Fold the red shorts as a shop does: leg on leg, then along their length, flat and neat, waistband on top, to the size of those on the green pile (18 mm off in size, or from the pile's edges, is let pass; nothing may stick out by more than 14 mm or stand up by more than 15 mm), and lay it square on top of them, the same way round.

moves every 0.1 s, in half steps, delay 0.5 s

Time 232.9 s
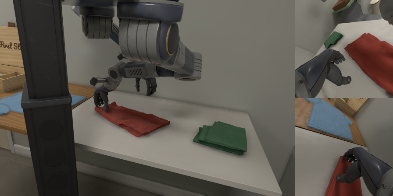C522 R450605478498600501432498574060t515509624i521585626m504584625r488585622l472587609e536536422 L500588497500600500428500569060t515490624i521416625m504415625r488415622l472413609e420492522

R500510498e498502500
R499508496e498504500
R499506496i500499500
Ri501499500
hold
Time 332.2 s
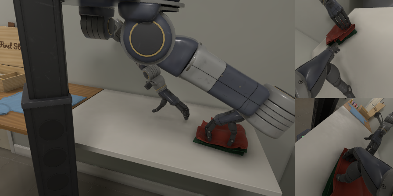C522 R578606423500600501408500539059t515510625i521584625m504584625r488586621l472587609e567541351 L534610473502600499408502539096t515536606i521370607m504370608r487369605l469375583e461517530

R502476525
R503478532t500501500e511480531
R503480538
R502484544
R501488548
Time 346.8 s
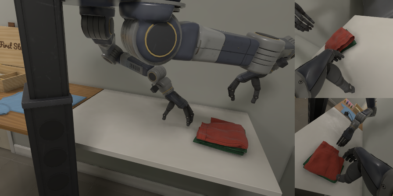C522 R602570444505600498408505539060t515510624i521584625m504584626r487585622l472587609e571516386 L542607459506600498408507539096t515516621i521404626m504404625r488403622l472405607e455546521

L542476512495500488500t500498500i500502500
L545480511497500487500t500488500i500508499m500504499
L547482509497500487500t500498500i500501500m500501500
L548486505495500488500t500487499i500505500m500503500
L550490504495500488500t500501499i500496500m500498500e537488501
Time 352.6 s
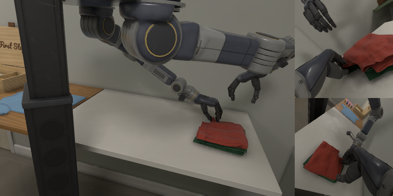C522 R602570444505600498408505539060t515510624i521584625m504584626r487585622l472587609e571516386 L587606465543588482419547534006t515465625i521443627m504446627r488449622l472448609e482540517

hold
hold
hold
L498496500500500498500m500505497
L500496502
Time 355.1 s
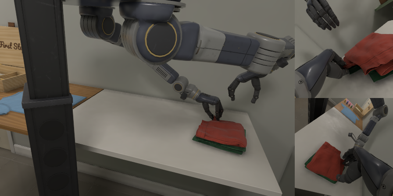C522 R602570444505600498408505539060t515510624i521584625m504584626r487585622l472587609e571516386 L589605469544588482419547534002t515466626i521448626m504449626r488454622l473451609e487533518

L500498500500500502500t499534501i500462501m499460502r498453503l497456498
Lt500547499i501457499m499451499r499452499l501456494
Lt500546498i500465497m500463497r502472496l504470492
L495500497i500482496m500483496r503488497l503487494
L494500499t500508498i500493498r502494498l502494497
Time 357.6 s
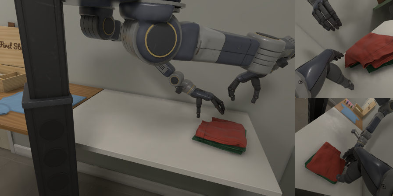C522 R602570444505600498408505539060t515510624i521584625m504584626r487585622l472587609e571516386 L581602473538591484416541535096t515511623i521396625m504395625r487396622l472397603e485522522

L465470510504500509500e466488512
L463472509504500509500e462494511
L463474509504500509500e458502510
L463476509504500509500e465496508
L465480510504500509500e474486506
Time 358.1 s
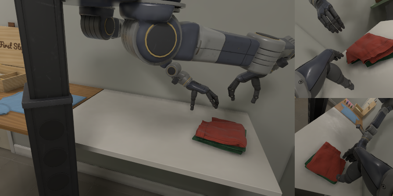C522 R602570444505600498408505539060t515510624i521584625m504584626r487585622l472587609e571516386 L574595477530595487413532537096t515511623i521396625m504395625r487396622l472397603e478515526

Re498500508 L467484510502500509500e476482505
L467486510502500507500
L473490508503500505500
hold
hold
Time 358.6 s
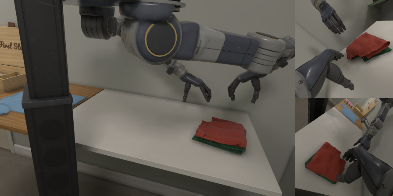C522 R602570444505600498408505539060t515510624i521584625m504584626r487585622l472587609e571516386 L564588481522597491410523538096t515511623i521396625m504395625r487396622l472397603e467512529

hold
hold
hold
Le490538500
Le476572498
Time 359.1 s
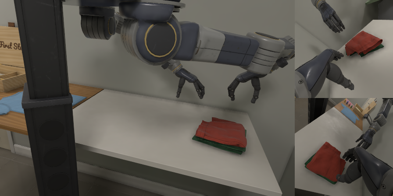C522 R602570444505600498408506539060t515510624i521584625m504584626r487585622l472587609e571516386 L557585484516598493409518538096t515511623i521396625m504395625r487396622l472397603e461508530

L499498498500500500500e473586493
Le476586488
Le480588481
Le483586475
Le489584469
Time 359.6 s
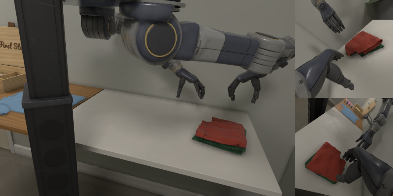C522 R602570444505600498408505539060t515510624i521584625m504584626r487585622l472587609e571515386 L557585484516598493409518538096t515511623i521396625m504395625r487396622l472397603e460511530

Le492582463
Le497578460
Le503574455
Le506572450
Le511566447
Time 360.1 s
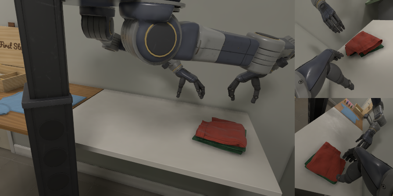C522 R602570444505600498408505539060t515510624i521584625m504584626r487585622l472587609e571516386 L557585484516598493409518538096t515511623i521396625m504395625r487396622l472397603e453534527

Le513560446
Le518556445
Le520550443
Le522544444
Le523536446
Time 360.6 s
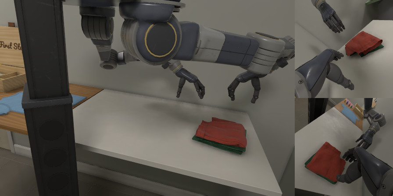C522 R602570444505600498408505539060t515510624i521584625m504584626r487585622l472587609e571516386 L557585484516598493409518538096t515511623i521396625m504395625r487396622l472397603e451555515

Le525532448
L500498500e524526450
Le526522453
Le525518457
Le522514460
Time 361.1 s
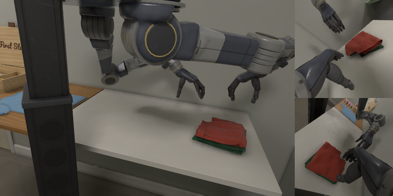C522 R602570444505600498408505539060t515510624i521584625m504584626r487585622l472587609e571516386 L557585484516598493409518538096t515511623i521396625m504395625r487396622l472397603e455570499

Le522510462
L495502495503500497500
L490504491506500493500
L486504488507500489500
L485506486509500488500
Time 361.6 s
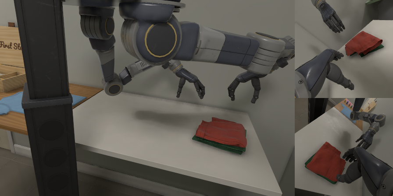C522 R602570444505600498408505539060t515510624i521584625m504584626r487585622l472587609e571516386 L557585484516598493409518538096t515511623i521396625m504395625r487396622l472397603e461577485

L483510484512500484500
L480510481512502482500
L478512478512502482500
L478512478515500481500
L477514476515500479500
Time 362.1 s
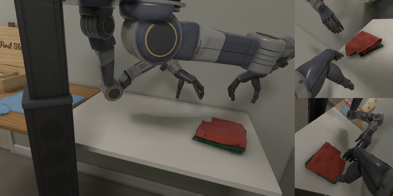C522 R602570444505600498408505539060t515510624i521584625m504584626r487585622l472587609e571516386 L556586483521598496410520539096t515511623i521396625m504395625r487396622l472397603e461580476

L475514475515502479500
L475516475516502477500
L475516475518500478500
L475516475518500478500
L475516475518502478500
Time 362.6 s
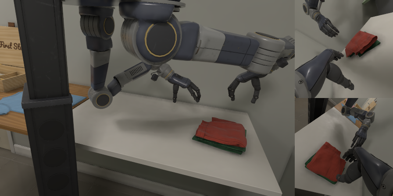C522 R602570444505600498408505539060t515510624i521584625m504584626r487585622l472587609e571516386 L551589478536593507414530542096t515511623i521396625m504395625r487396622l472397603e450584459

L477516478515502479500e459472447
L477516478515502479500e454474468
L478516480515502481500e456476477
L480516483514500483500e461478484
L481512483512500484500e465482493
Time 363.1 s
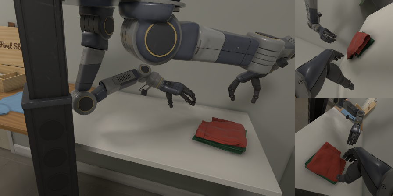C522 R602570444505600498408505539060t515510624i521584625m504584626r487585622l472587609e571515386 L546593472555581520422540548096t515511623i521396625m504395625r487396622l472397603e439579433

L483510484512502486500e469486499
L486510488509502488500e480490497
L490508491509500490500e489492493
L494504492506500493500
hold
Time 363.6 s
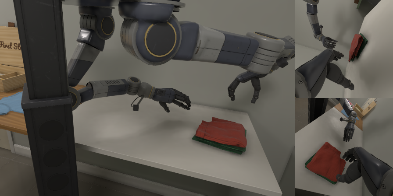C522 R602570444505600498408505539060t515510624i521584625m504584626r487585622l472587609e571516386 L541597467569566530431547555096t515511623i521396625m504395625r487396622l472397603e427572423

hold
hold
R501506494t500506500i500493501m500493500r500493500l500493500
R505514487499500498500t500512500i500487501m500488500r500488500l500487500
R506520483t500511500i500488500m500487500r500488500l500488500
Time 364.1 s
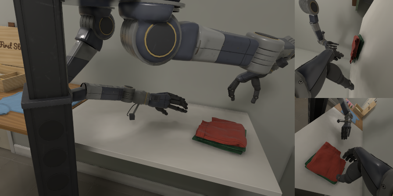C522 R602570444505600498408505539060t515510624i521584625m504584626r487585622l472587609e571516386 L538599464575556534436549559096t515511623i521396625m504395625r487396622l472397603e422568422

R506524483499500498500t500511500i500487500m500487500r500488500l500488500
R509528482499500496500t500510500i500488500m500488500r500488500l500489500
R509530480499500496500t500510500i500494500m500494500r500494500l500495500
R509532482499500496500t500500499i500497499m500498499r500495500l500496500
R506534483499498496500t500508497i500493498m500496498
R506536483497498495500t500503500i500498500m500498500
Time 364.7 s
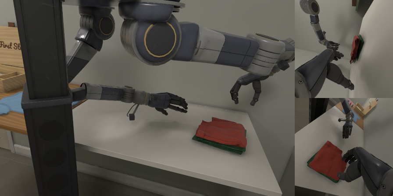C522 R603572442506600497408507539039t515519625i521573626m504573626r487574622l472575609e571517385 L538599464575556534436549559096t515511623i521396625m504395625r487396622l472397603e422568421

R506536485499500496500t500506499i500498500m500498500
R505538487499500496500t501515496i499494498m500496499
R505536489499500496500t500500501i500501500m500501500e498508501
R502536490499500496500t500501500i500499500m500499500
R502534492499500496500t499492503i501505502m500503501
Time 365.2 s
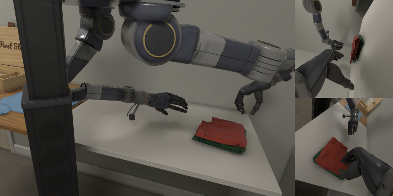C522 R606581437509599496408510539018t515529624i521562625m504562625r487563622l472565609e572521382 L538599464575556534436549559096t515511623i521396625m504395625r487396622l472397603e422568421

R499530494499500496500
R499526496
R499524498499500498500
R496520499499500498500
R496520499
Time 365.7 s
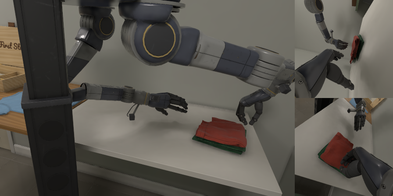C522 R608592434513599494409514538007t515537623i521559625m504560625r487562622l472564609e571524382 L538599464575556534436549559096t515511623i521396625m504395625r487396622l472397603e422568421

R497522497
R498522500
R498520500
R496518499
R496516499
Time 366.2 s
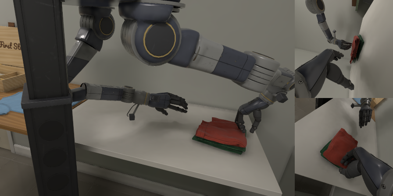C522 R609599433516599493409517538014t515533625i521561626m504562625r487562622l472564609e570528383 L538599464575556534436549559096t515511623i521396625m504395625r487396622l472397603e422568421

R498514500
R498512500i499500500 L498500500
R496510499
Ri500502500
hold
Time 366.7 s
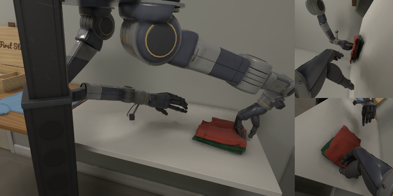C522 R609605433516598493409517538014t515533625i521561626m504561625r487562622l472564609e568530386 L538599464575556534436549559096t515511623i521396625m504395625r487396622l472397603e422568421

Rr500501500
Ri500503501
Ri500504501m500502501
hold
hold
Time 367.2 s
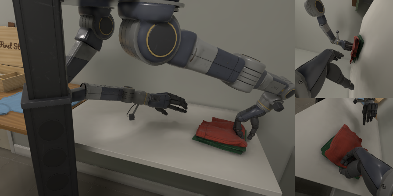C522 R609607433516599493409517538012t515533625i521559625m504560625r487561622l472564609e566531390 L538599464576556534437549559096t515511623i521396625m504395625r487396622l472397603e422568421

R499498498i500504501
R499488498499500498500
R497478497
R497470495i500503501m500501501
R495466488m500501501
R492466482i500499500m500499500
R491472471i500497499m500499499e515488446
R488480466
R487490468
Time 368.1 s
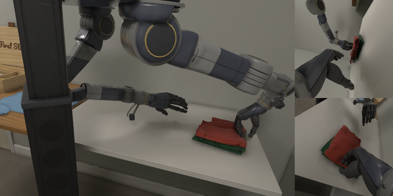C522 R609604433517598493409518538015t515533625i521563625m504562626r487562622l472564609e568530385 L538599464575556534436549559096t515511623i521396625m504395625r487396622l472397603e422568422

R489496477
R495498488
hold
hold
hold
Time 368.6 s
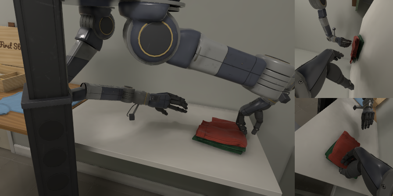C522 R607597426517598493409518538014t515533625i521562625m504562625r487562622l472564609e572528372 L538599464576556534437549559096t515511623i521396625m504395625r487396622l472397603e422568421

hold
hold
R498498501
hold
hold
hold
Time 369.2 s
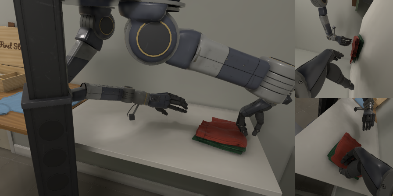C522 R606597424517598493409518538014t515532625i521561625m504562625r487562622l472564609e573528367 L538599464575556534436549559096t515511623i521396625m504395625r487396622l472397603e422568421

R499504504501500504500
R501512506504500509500
R500520508506500510500
R499524506504500507500
R497526503
R498524501
R498522500500500500500
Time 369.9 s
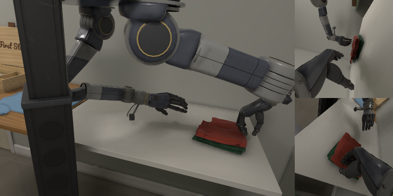C522 R606597425515599493409517538014t515532625i521561625m504562625r487562622l472564609e572528369 L538599464575556534436549559096t515511623i521396625m504395625r487396622l472397603e422568421

R498518500
R498514500
R498512500i500500501
Ri500501501
hold
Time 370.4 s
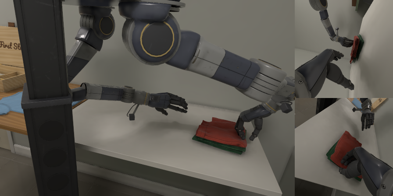C522 R606604426510599496408510539014t515532625i521561625m504562625r487562622l472564609e570531376 L538599464575556534436549559096t515511623i521396625m504395625r487396622l472397603e422568421

hold
Ri500503501m500501501
hold
R497508497i501503501
R499512498i501503501r500499500
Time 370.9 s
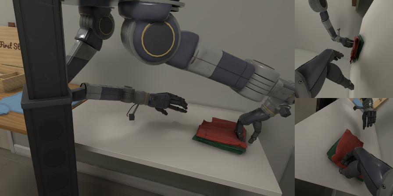C522 R607607426509600496408510539013t515532625i521560625m504561625r487562622l472564609e569532379 L538599464575556534436549559096t515511623i521396625m504395625r487396622l472397603e422568421

R499514498i501504501
Ri500504501
R499514498i500505501
R499516498m499503501r500501500
R499516498i500506502
R499516498i500507502r500501501
R499516498m500504502r500501501
R499518496i501508502
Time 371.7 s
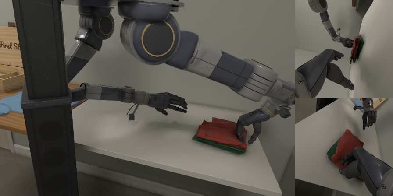C522 R606608426509600497408510539012t515532625i521559625m504560625r487561621l472564609e569533380 L538599464576556534437550559096t515511623i521396625m504395625r487396622l472397603e422568422

hold
Rm500504503r500502500
Ri500509503m500505503
R499518498
Ri500509502
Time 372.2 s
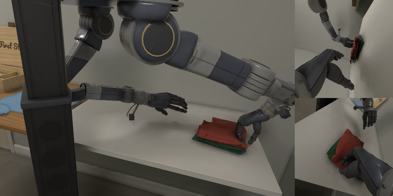C522 R606608426509600497408510539012t515532625i521559625m504560625r488561622l472564609e569533382 L538599464576556534437550559096t515511623i521396625m504395625r487396622l472397603e422568422

Rr500501501
Ri501510502
hold
Rm499505502
Ri501510503
hold
R499520498
R499520498i501510502
Ri501511502m500505502
R500502500500500500500
R499502498498500500500r499500500
R497504497
